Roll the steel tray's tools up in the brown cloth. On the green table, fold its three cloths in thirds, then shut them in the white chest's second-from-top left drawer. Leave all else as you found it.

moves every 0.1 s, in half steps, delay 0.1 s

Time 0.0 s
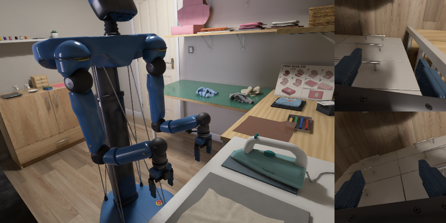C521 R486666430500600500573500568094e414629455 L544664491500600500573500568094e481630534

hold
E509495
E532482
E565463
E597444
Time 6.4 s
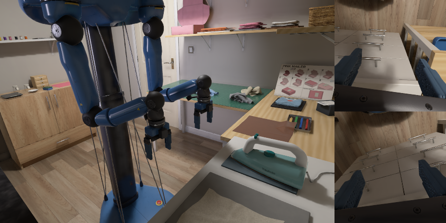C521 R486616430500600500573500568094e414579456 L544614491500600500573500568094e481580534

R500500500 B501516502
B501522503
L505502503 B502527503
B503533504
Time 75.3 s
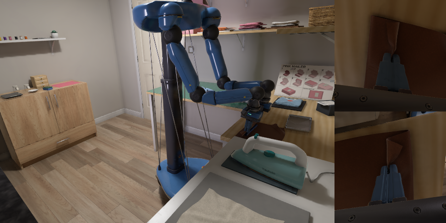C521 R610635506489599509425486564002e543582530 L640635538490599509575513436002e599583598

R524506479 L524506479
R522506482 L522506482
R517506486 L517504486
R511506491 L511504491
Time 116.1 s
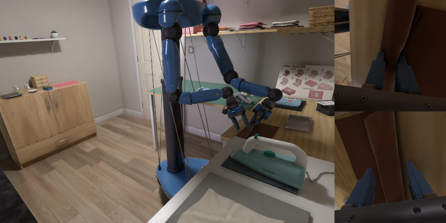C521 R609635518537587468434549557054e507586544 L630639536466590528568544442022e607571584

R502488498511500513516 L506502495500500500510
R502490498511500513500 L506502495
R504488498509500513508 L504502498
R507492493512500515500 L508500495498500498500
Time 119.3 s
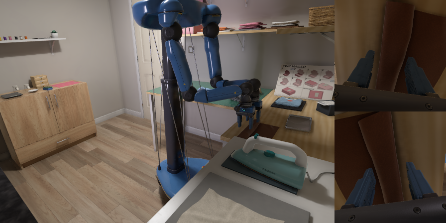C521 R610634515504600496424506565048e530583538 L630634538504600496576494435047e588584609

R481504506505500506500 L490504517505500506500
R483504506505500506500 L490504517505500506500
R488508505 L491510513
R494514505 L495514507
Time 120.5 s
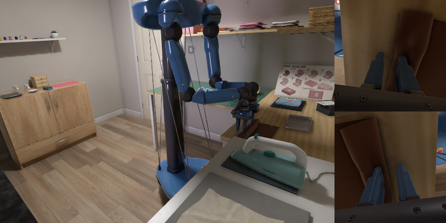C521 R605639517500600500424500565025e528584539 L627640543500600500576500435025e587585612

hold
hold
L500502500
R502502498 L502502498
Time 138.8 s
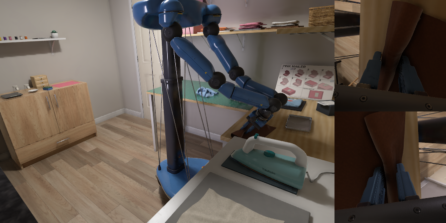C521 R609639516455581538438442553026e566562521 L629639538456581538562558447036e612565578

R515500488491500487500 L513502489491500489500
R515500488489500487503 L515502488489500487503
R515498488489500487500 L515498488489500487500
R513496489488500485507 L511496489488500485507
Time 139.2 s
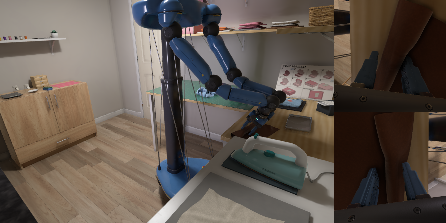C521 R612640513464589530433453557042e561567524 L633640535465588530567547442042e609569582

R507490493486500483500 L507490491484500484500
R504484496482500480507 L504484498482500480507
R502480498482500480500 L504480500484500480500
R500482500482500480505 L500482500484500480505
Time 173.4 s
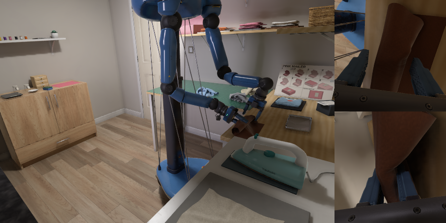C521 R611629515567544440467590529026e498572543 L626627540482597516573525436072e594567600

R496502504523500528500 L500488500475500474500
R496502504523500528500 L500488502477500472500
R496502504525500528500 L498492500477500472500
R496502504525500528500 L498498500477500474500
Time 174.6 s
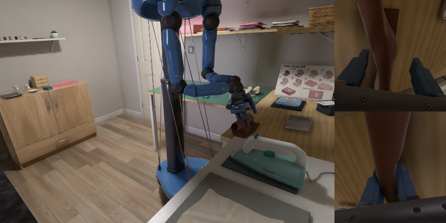C521 R609631517520596482428527564025e520572542 L625624540541584464563445445072e575571638

R494500505523500528500 L498502502477500474500
R494500505523500528500 L498500502477500472500
R494500505525500528500 L500502500475500472500
R496498504525500528500 L502506500475500472500
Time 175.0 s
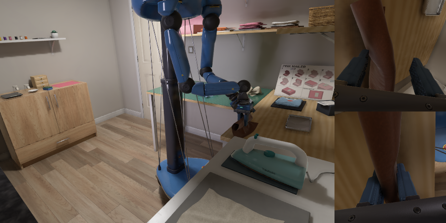C521 R608631518502600498425503566025e529570539 L625625540555569452551427455072e574570645

R496498504523500528500 L504506498477500474500
R494498505523500528500 L504504498477500474500
R494498505525500526497 L506502495475500472500
R494496505525500526497 L506502495475500472500
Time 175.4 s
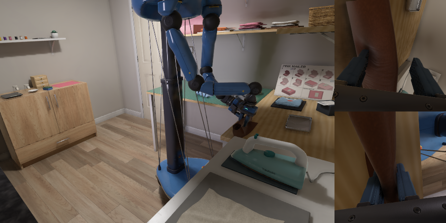C521 R606631520479596518428472564024e545564532 L626626540568544441533410471072e576570648

R494496505523500528500 L506500495477500472500
R496496502523500528497 L506498495477500474500
R496496502523500524497 L507498491484500484500
R496496504520500522500 L511500489
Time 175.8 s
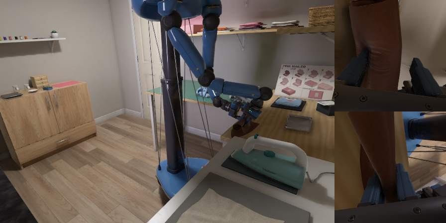C521 R606630520460585535437447556023e559555525 L627627539574519435514402487072e577571643

R496496502516500518497 L513500487
L513502489
L511502491
R496500502
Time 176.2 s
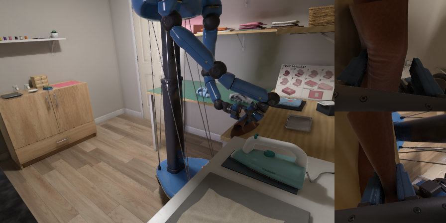C521 R605629521452577543443436551023e567547521 L630627536574518435513402488072e577571639

hold
hold
hold
hold
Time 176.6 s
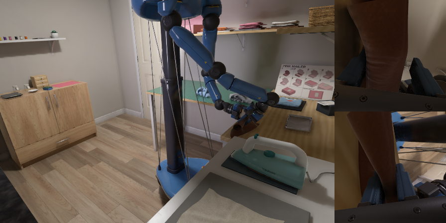C521 R605629521452577542443436551023e567548522 L630627536574518435513402488072e577571639

L500500500500500500497
hold
L500500500
hold
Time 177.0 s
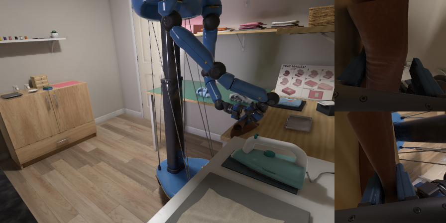C521 R605629521452577542443436551023e567548522 L630627536574518435513402488072e577571639

L500500500500500500497
hold
L500500500500500500497
hold
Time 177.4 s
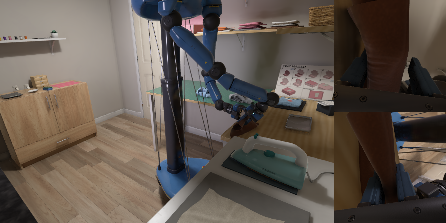C521 R605629521452577542443436551023e567548522 L630627536574518435513402488066e577571639

L498500500500500500497
hold
L500500500500500500497
hold
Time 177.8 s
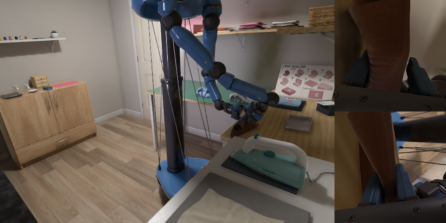C521 R605629521452577542443436551023e567548522 L630628536574518435513402488060e577571639

L500498500500500500497
hold
L500500500500500500497
hold
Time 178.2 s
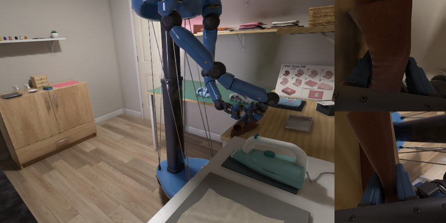C521 R605629521452577543443436551023e567548522 L630627536574518435513402488051e577571639

L500498500500500500497
hold
L500500500500500500497
hold
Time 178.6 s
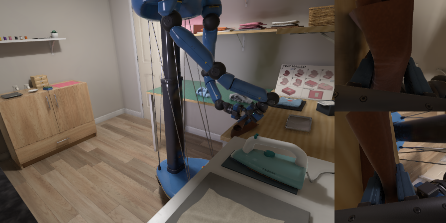C521 R605629521452577543443436551022e567548522 L630627536574518435513402488046e577571639

R500498500500500500497 L500498500500500500497
hold
R500500500500500500497 L498500502
hold
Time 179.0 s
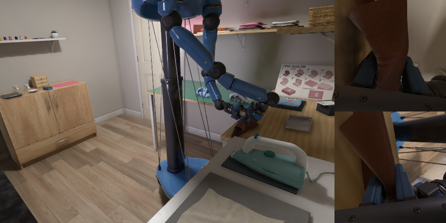C521 R605629521452577543443436551021e567548522 L630627536574518435513402488043e577571639

R500498500500500500497 L500500500500500500497
L500500500
R500500500500500500497 L500500500500500500497
hold
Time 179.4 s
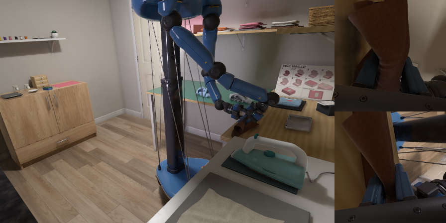C521 R605629521452577542443436551020e567548522 L630628536574518435513402488040e577571639

L500500500500500500497
hold
hold
hold
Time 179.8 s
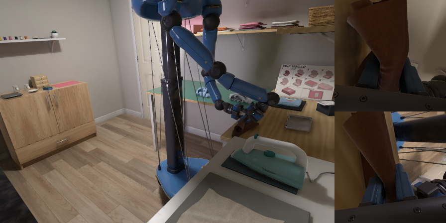C521 R605629521452577542443436551021e567547522 L630628536574518435513402488035e577571639

L500498500500500500497
hold
L500500500500500500497
R500500500500498500497
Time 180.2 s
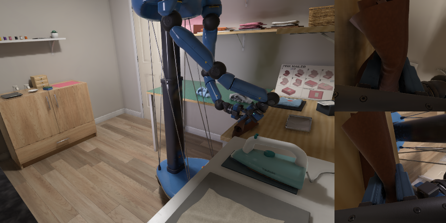C521 R605629521452577543443436551024e567547522 L630627536574518435513402488032e577571639

R498500500502498500497 L500500500498500500497
hold
L500500498500500500497
hold
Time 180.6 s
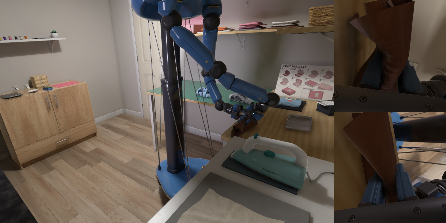C521 R605629521452576543443435551023e568547521 L630628536574517435513402489030e577571639

L500498500500500500497
hold
L500500500500500500497
hold
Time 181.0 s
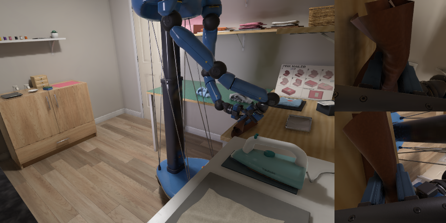C521 R605629521452576543443435550023e568547521 L630627536574517435513401489029e577571639

L500500500500500502497
hold
L500500500500500500497
hold
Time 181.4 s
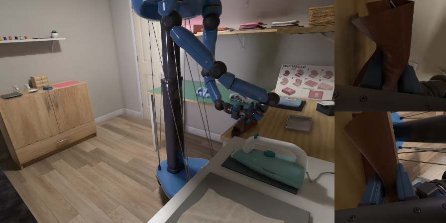C521 R605629521452576543443435550023e568547521 L630628536574517435513402489028e577571639

L500500500500500500497
hold
R500500502 L500500498500500500497
hold
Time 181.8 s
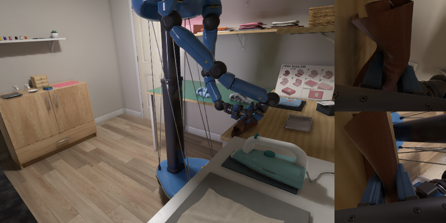C521 R605629521452576543443435551023e568547521 L630628536574517435513401489027e577571639

L500498498500500502497
hold
hold
R500502500498500498513
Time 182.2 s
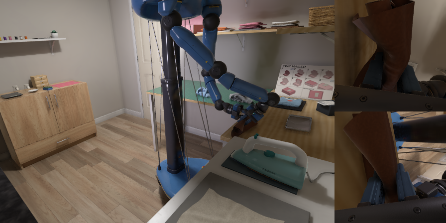C521 R605629521452576543443435550023e568547521 L630628536574517435513402489027e577571639

R500506500498500498529 L500500500500500500497
hold
hold
L500498500500500500497
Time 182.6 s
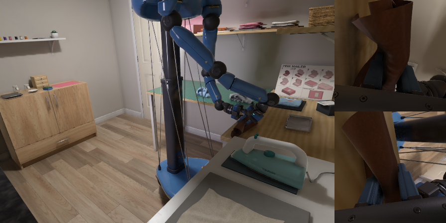C521 R605630521452577543443436551036e567547521 L630628536574517435513401489025e577571639

hold
L498500500500500500497
R500500500500500500514
R502498500498500498500 L500500500500500500497
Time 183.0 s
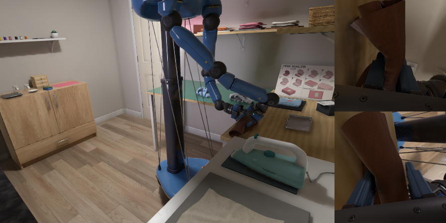C521 R605630521452577542442436551059e567547521 L630628536574517435513401488022e577571639

R504498498495500494506
R504498498488500485500
R504496496482500478500 L500498500500500502500
R504494496477500476500 L498500502509500509500
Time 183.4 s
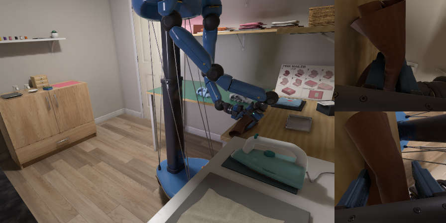C521 R606630520458583537438444555072e558556526 L630628536574518435513402488022e577571639

R506492495477500474500 L498502504518500520500
R506490495477500472500 L498504502523500526500
R506488495475500472500 L498504500523500528500
R504486496477500474500 L498504502523500528500
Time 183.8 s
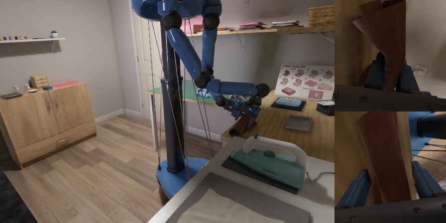C521 R607628519477595521429469563072e544565533 L630628536570537439528407475022e576571643

R502486498477500474500 L498504502525500528500
R502486500477500474500 L496504500525500528500
R500488500477500474500 L494504501525500528500
R498492500477500472500 L494504503525500528500
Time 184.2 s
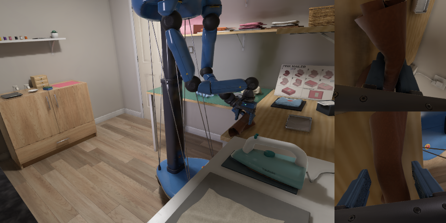C521 R608625519496600503425495566072e531569538 L630629537560561448546421460022e575571641

R498498500475500472500 L494504505523502528497
R498500502475500474500 L494502503523502528500
R498500502477500474500 L494502505525500528500
R498500502477500472500 L496502504525500528500
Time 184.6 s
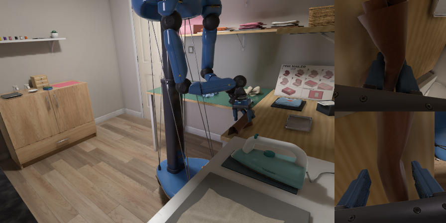C521 R607624519517597485427523565072e517572543 L629630537544581461560441446022e576572634

R498502502477500472500 L496502502525500528500
R498502500477500474500 L494502503525500528500
R498500500477500474500 L494502505523500528500
R498500502475500472500 L495502507523498528500
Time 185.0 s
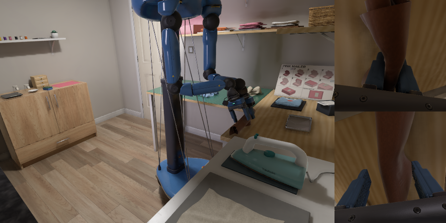C521 R607624519536588468434548558072e505572544 L627631538526594477570466437022e580572623

R498502502475500472500 L494502505525500528500
R498502500477500472500 L496500504525500528500
R498502500477500474500 L496500504525500528500
R500502500477500474500 L494500505525500528500
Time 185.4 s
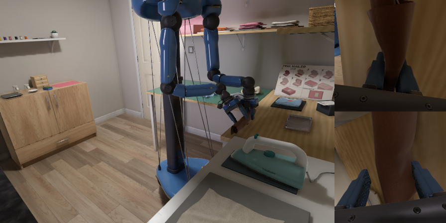C521 R606624519552571453447570548072e496572543 L627631539505600495575493434022e587571611

R502504498475500472500 L494498505525500528500
R502506496475500472500 L494498505523500528500
R504504498477500472500 L494498505523500526500
R506502497477500472500 L496496504525500526500
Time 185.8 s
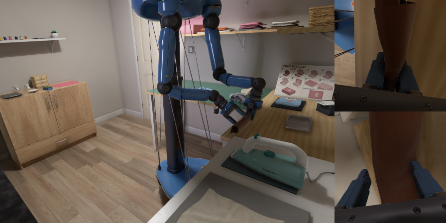C521 R607626519565550442463587533072e494571542 L625631540484598514573521435022e595567599

R506502495475500474500 L496496504525500528500
R506502495475500474500 L496496504523500528500
R506500495477500472500 L494496503523500528500
R509498493486498481500 L496496502523500526500
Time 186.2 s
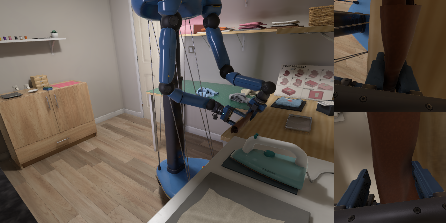C521 R608626518571528436479596518072e497572542 L624630541467590529567544440022e602562590

R513500489 L496496504523500526500
R515502486500500498500 L496496502516500518500
R513502487 L498496502
R507500491
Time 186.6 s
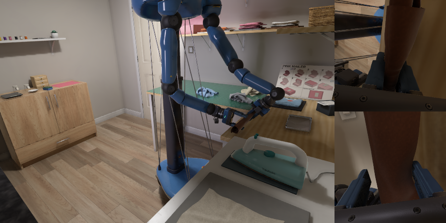C521 R611627516574517435487598512072e501572543 L624630541452577542557564449022e611551577

hold
R500498502
hold
hold
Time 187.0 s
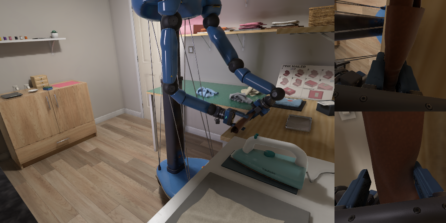C521 R611627515574517435487598512072e502572543 L623629542452577543557564449022e611551577

hold
R500500500
hold
hold
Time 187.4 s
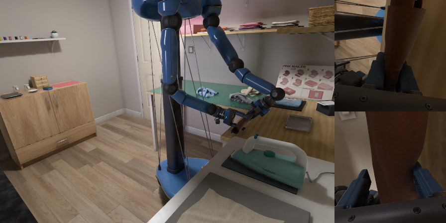C521 R612627515574517435487598512072e502572543 L624630542452576543557564449022e611551577

hold
hold
hold
R489498509500500500506
R480494518500500502500 L500500500
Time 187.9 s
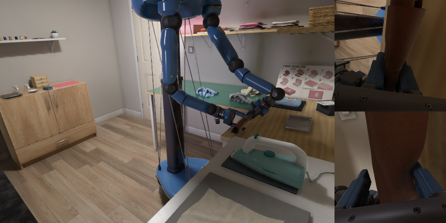C521 R612627515574517435487598512072e502572543 L624630542452577543557564449022e611551577

R476490521509500511500 L500500498493500493500
R478488516518502522500 L502502498486500485500
R485490512523500528500 L500502500484500482500
R496494504525500528500 L502502498484500482500
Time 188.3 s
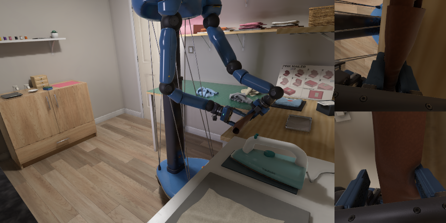C521 R607625519571532437476595521078e494571541 L624630541458582538562557445022e606558584

R502498500525500528500 L502502498484500482500
R502500500525500528500 L504502498484500482497
R500500500523500528500 L504502498484500484500
R502498500523500528500 L504500498484500484500
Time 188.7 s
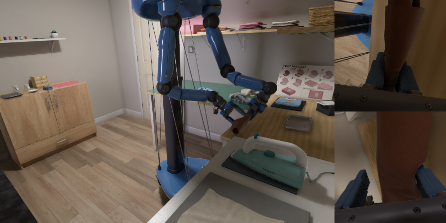C521 R606624519563554444460584536078e493571542 L624630541469591528568542440022e601563591

R502498500525500528500 L502500498484500482497
R500500500525500528500 L502502498484500482500
R500498500523500526500 L504502498484500484497
R500498500523500528500 L504500498484500484500
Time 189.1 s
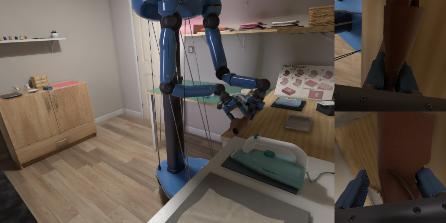C521 R607624519547577458442563551078e500572544 L625631540483597515573522435022e594568601

R502500500525500528500 L504500496482500482500
R502500500525500528500 L504500496482500482497
R500500500523500528500 L502500498484500482500
R502498500523500528500 L504500498484500482500
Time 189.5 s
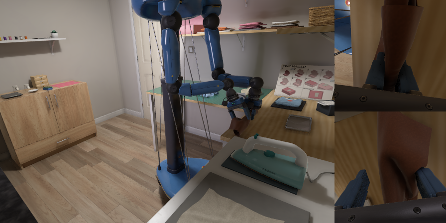C521 R607624519530592474431540561078e512572544 L626631539497600502575504434022e588570609

R502498498525500528500 L504500498484500482497
R502500498523500526496 L502498498486500483500
R502514498514500515500 L502498498491500491500
R502528498 L502500498496500496497
